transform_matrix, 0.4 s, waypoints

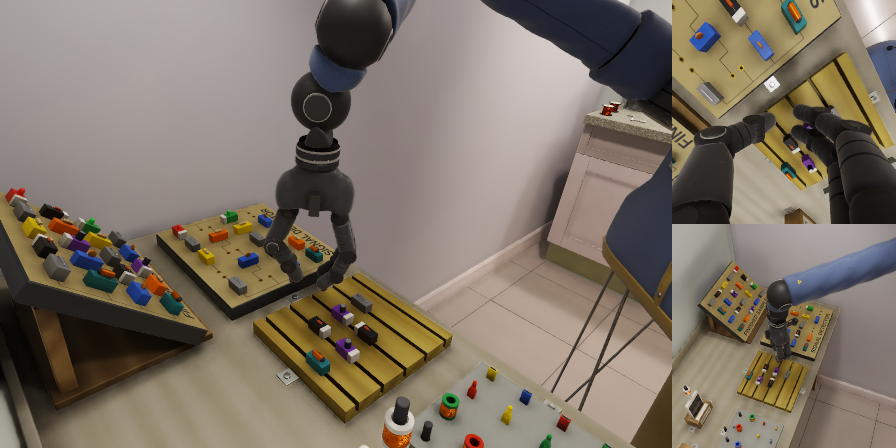R 728 86 864, 1 0 -100, -100 -9 -1, 21, tips 0 -22 177, 15 21 178, -15 21 178. Base. Camera 666 664 1261, 4 -88 -47, -99 -8 7
matrix: 0.093 -0.996 0.014 0.728 -0.996 -0.093 0.000 0.086 0.001 -0.014 -1.000 0.864; gripper: 0.021; thumb: 0.000 -0.022 0.177; index: 0.015 0.021 0.178; middle: -0.015 0.021 0.178
base: 0.000 0.000 0.000

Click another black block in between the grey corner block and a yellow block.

matrix: 0.630 -0.776 0.004 0.650 -0.776 -0.630 0.007 0.143 -0.003 -0.007 -1.000 0.859; thumb: 0.000 -0.022 0.176; middle: -0.015 0.020 0.178
